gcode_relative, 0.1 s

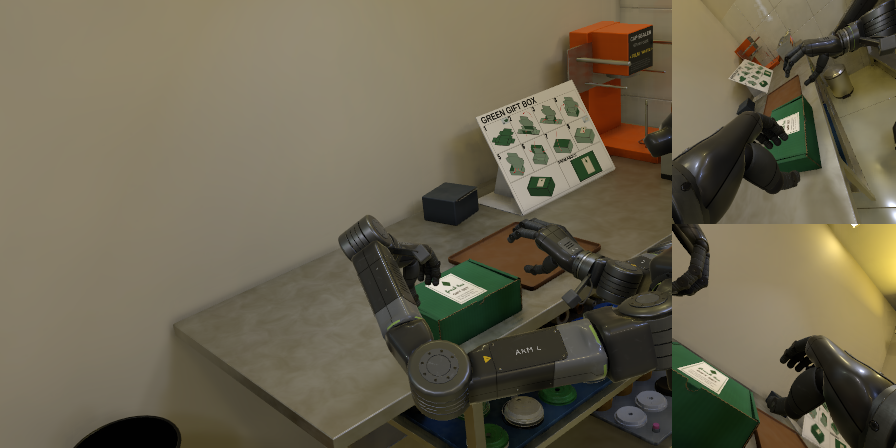R 495 22 157, 90 -2 -44, 44 6 90, 55, tips 15 11 124, 21 81 125, 4 82 125, -12 82 122, -27 84 110. L 524 270 168, 6 -21 -98, -26 94 -21, 50, tips 15 -14 125, 21 -80 126, 4 -79 126, -12 -80 121, -28 -82 109. Base. Camera -552 1175 914, 77 -52 -38, -60 -79 -14

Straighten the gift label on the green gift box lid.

T1 G91 G1 X0.0 Y0.0 Z0.0 A0.0 B0.0 C0.0 S55.2
T2 G91 G1 X0.0 Y0.0 Z0.0 A0.0 B0.0 C0.0 S50.0
